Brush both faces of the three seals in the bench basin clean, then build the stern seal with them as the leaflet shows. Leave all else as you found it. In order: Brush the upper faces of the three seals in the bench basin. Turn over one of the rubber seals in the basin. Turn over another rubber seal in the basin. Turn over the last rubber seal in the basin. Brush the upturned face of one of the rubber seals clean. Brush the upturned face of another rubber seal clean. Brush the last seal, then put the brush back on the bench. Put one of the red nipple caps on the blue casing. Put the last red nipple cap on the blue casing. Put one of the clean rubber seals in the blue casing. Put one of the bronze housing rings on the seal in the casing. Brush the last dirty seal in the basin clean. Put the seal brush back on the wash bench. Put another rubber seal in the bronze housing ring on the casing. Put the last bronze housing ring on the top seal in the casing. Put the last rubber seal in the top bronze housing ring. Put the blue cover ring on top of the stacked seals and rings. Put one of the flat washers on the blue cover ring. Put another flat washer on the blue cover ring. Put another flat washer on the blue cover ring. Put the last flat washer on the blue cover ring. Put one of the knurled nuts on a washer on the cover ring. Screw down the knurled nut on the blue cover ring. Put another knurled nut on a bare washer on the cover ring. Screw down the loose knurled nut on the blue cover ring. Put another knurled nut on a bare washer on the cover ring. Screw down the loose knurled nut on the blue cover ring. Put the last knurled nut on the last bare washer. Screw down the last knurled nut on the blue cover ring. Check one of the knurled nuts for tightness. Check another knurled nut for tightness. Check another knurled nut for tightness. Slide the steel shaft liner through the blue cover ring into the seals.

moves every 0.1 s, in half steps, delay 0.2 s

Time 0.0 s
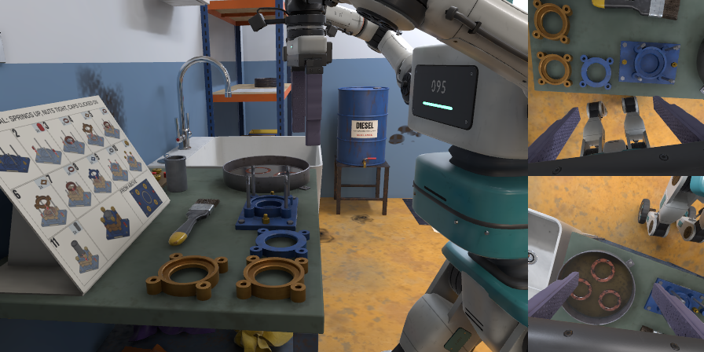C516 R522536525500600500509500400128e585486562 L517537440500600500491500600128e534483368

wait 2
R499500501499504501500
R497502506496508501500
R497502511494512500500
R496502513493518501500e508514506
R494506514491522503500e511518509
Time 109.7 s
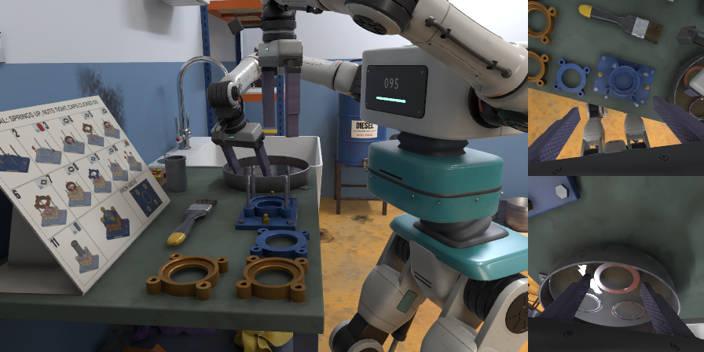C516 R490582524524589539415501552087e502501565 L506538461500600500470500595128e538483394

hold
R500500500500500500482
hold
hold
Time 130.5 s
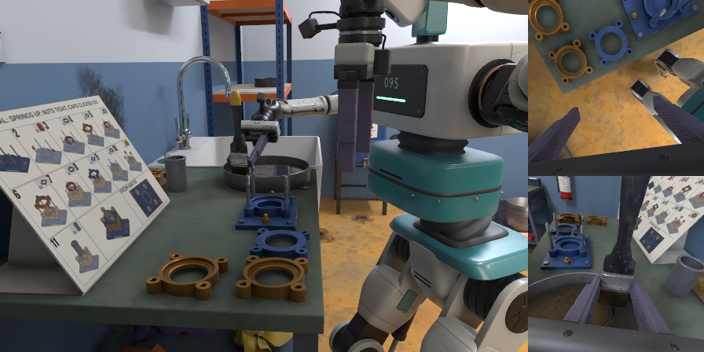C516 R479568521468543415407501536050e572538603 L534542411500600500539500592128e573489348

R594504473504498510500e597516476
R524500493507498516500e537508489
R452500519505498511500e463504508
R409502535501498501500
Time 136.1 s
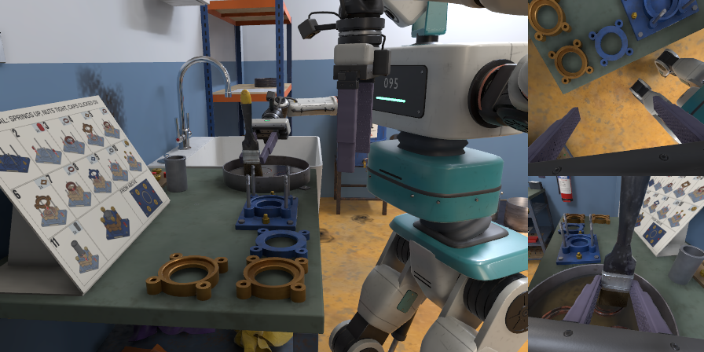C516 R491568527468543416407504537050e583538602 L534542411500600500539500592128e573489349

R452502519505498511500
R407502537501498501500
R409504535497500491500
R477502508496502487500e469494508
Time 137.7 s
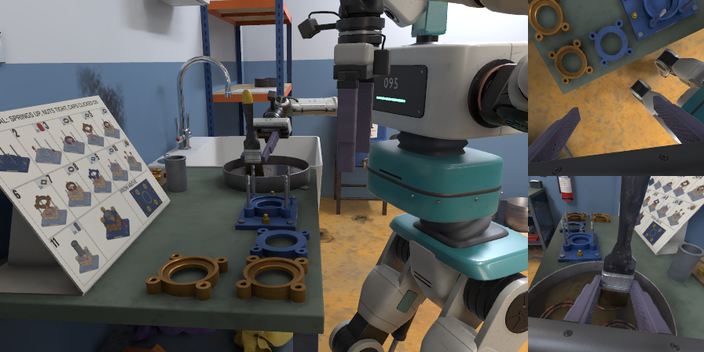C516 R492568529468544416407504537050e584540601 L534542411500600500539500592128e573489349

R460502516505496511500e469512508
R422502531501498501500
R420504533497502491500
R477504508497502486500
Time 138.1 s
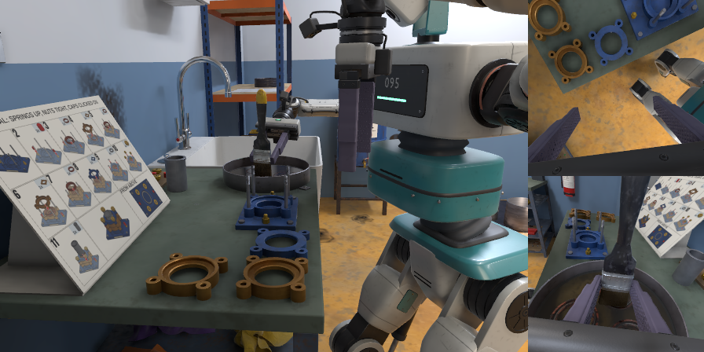C516 R493568529466544416407496536050e592542598 L534542411500600500539500592128e573488348

R543502484497502486500
R581502469500502497500e578510477
R581504469504500510500e588516468
R523504492505498514500e533512485
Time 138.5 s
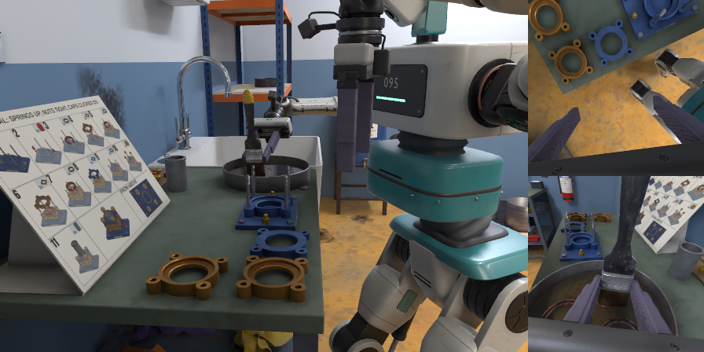C516 R492568530468544416407504537050e585539601 L534542411500600500539500592128e573488348

R457502516505498511500e464506509
R420502530501498501500e422496525
R422504531499502490500e416486525
R479504510496502484500
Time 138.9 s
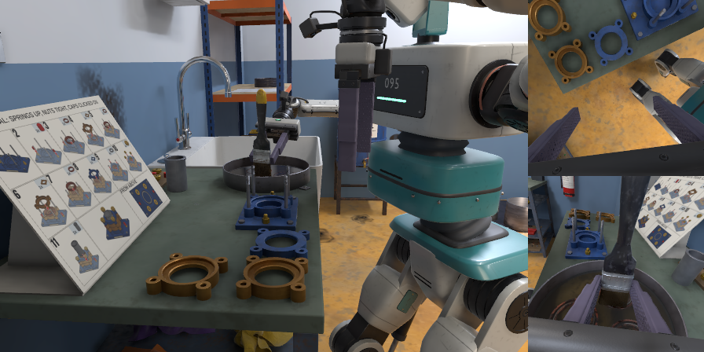C516 R493568530466543416407496536050e592542598 L534542411500600500539500592128e573489349

R543502484496502487500
R581502469500502497500
R581504469506500509500
R524504491507498513500e536512485
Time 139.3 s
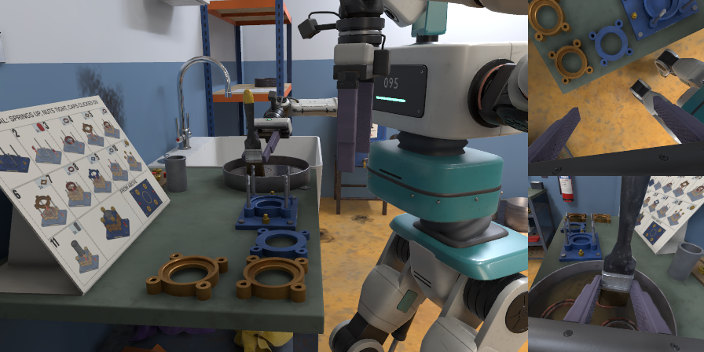C516 R492568530468543416407504537050e585540600 L534542411500600500539500592128e573489348

R459502515505498511500e469512508
R420502530501498501500e425500526
R422504531497500491500
R479504510496502484500
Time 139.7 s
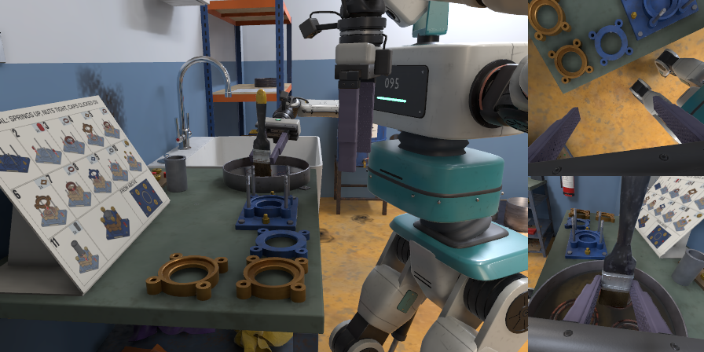C516 R495568529466544417407496536050e592542598 L534542411500600500539500592128e573489348

R543502484497504486500
R581502469500502497500
R583504468503498509500e588516468
R524504491507498513500
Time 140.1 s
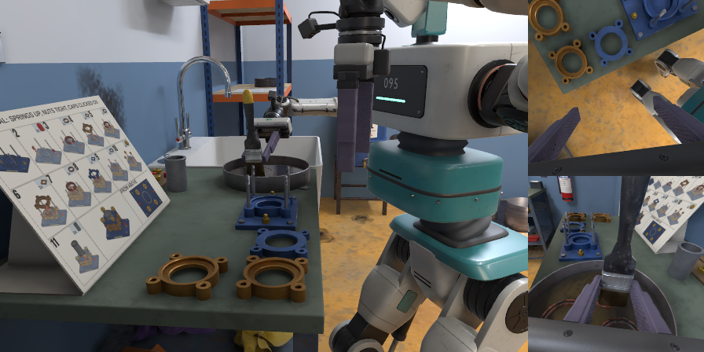C516 R492568530468544416407504537050e585540601 L534542411500600500539500592128e573489349

R460502516505498511500
R422502531501498501500
R422504531497502491500
R479504507497502486500e470494509
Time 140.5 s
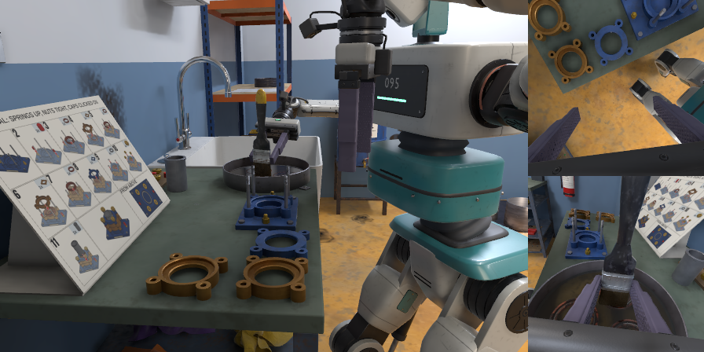C516 R493568530466543416407496536050e592542598 L534542411500600500539500592128e573489348

R543502484497502486500
R583502470500502497500
R581504469504500510500e588496473
R524504491505498514500e535484494
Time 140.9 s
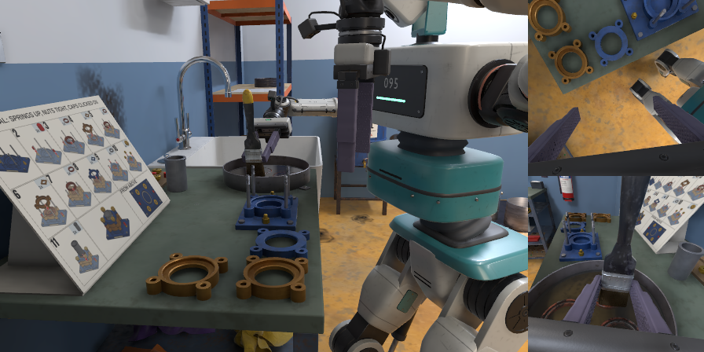C516 R492568530469544416407504537050e585541600 L534542411500600500539500592128e573489349

R459502515505498511500e467488515
R423502530501498501500e423490527
R422504531499502490500e418490524
R480504508496502484500e469488511
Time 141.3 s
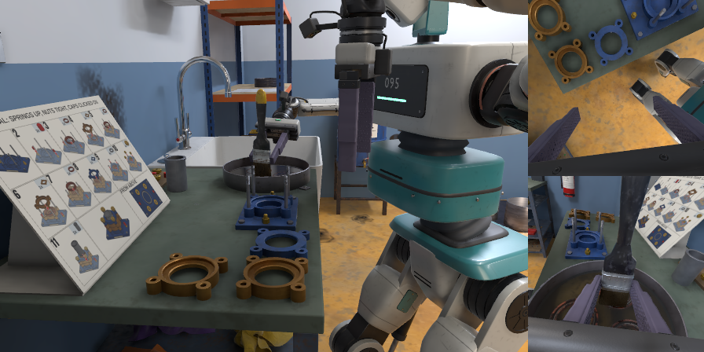C516 R493568530466543416407496536050e592540599 L534542411500600500539500592128e573489348

R543502484496502487500e534494495
R581502469500502497500e580506479
R581504469506500509500e588510470
R524504491507498513500
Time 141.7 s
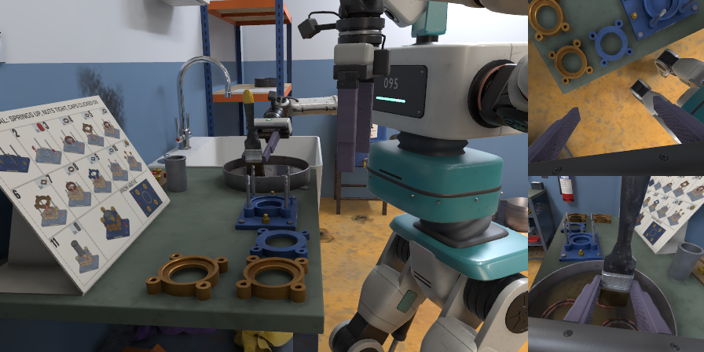C516 R492568530468543416407504537050e585538601 L534542411500600500539500592128e573489349

R467502512505498511500
R462502515504498510500
R484502507
hold
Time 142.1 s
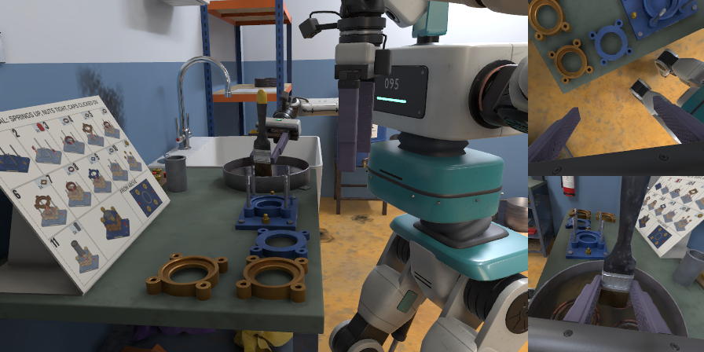C516 R494568529466543417407495536050e592539599 L534542411500600500539500592128e573489349

hold
R527490493500480494500
R554482487499460490500
R551496487499464490500
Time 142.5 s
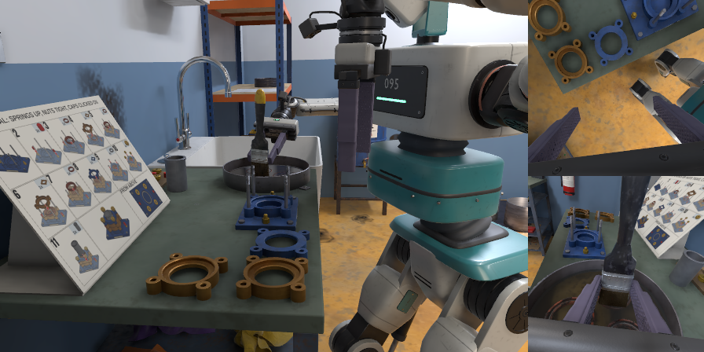C516 R494568529467544416406494534050e591540599 L534542411500600500539500592128e573489349

R534516492499478493500e482502504
R516516496
R504506499500498500500
hold
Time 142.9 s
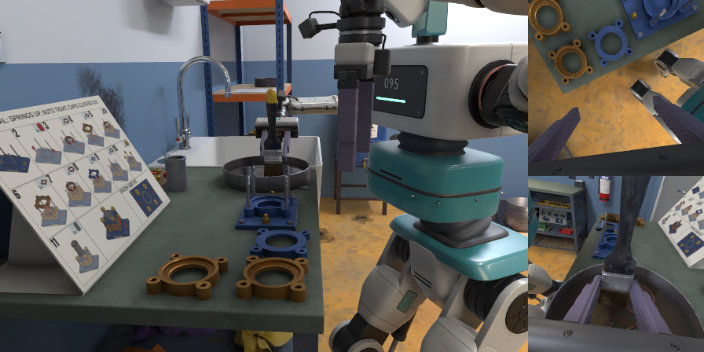C516 R503569527489544411401500512050e584538601 L534542411500600500539500592128e573489349

hold
R530502496500500492500
R558502494500500486500
R577502493501500496500
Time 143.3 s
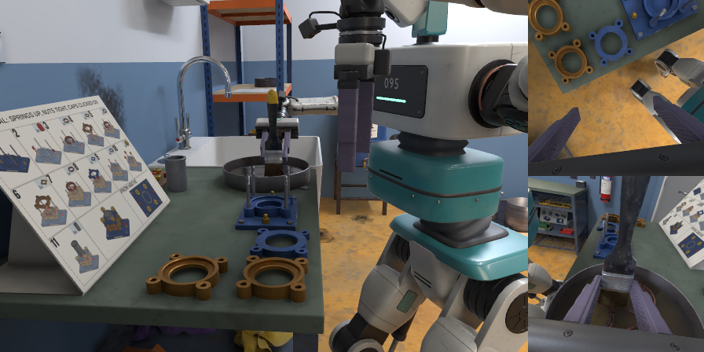C516 R503569527489544411401500512050e584538601 L534542411500600500539500592128e573489349

R575502491503498509500
R524502496503498514500e534486489
R459500504501498513500
R419502508499498501500
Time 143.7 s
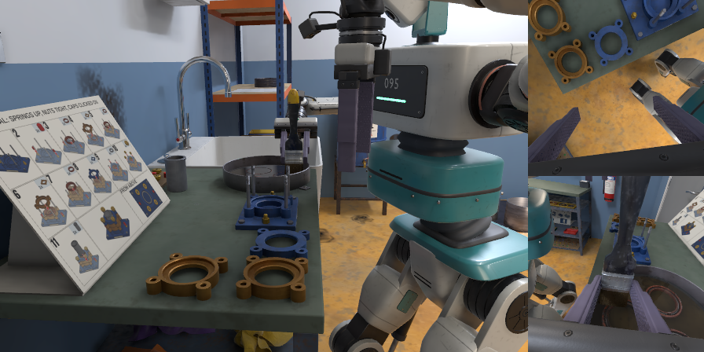C516 R518569525489545411401500512050e599538596 L534542411500600500539500592128e573489349

R419504508499500490500
R479502504502502484500
R544502497502504487500
R581502492501504499500e590508472
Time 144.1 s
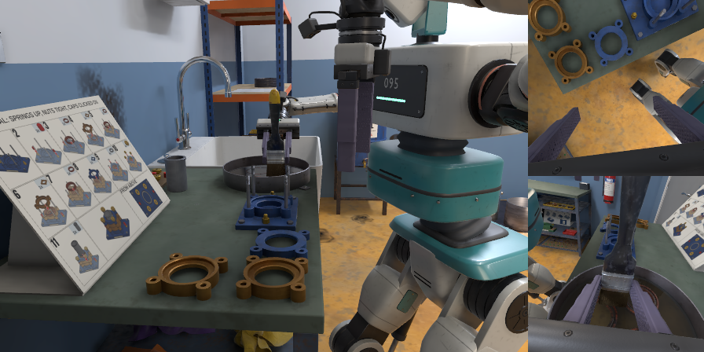C516 R504569527492544410400502510050e584535602 L534542411500600500539500592128e573489348

R581502492503500509500e595512463
R526502498501498513500e536512482
R460500505501498513500e470512509
R419502508500498503500
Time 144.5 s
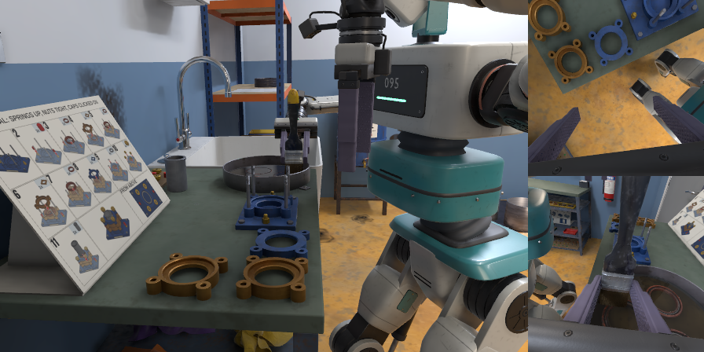C516 R518569525489545411401499512050e599535597 L534542411500600500539500592128e573489348

R419504508499500490500
R480502502500502483500
R544500497502504487500
R581502492501502499500e588508473
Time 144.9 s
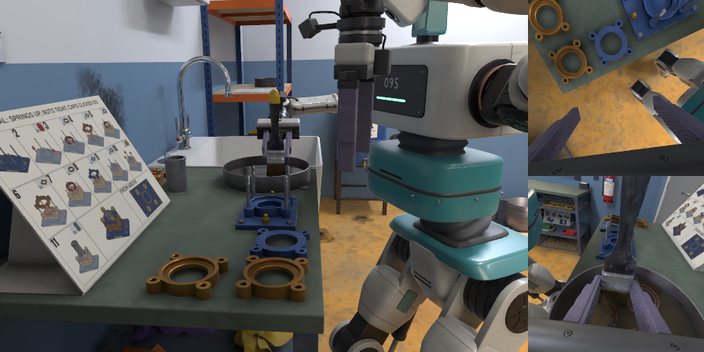C516 R504569527492544410400502510050e585535602 L534542411500600500539500592128e573489348

R581502492501500510500e594514462
R526502498503498514500e540514481
R459500504501498513500
R419502508499498501500
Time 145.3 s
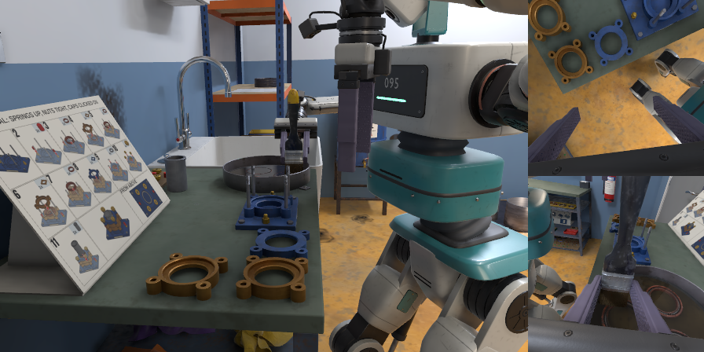C516 R518569525489544411401499512050e599536597 L534542411500600500539500592128e573489348

R421504510500500489500
R480502502502502484500
R545500495502504487500
R582500493501502499500e590510472
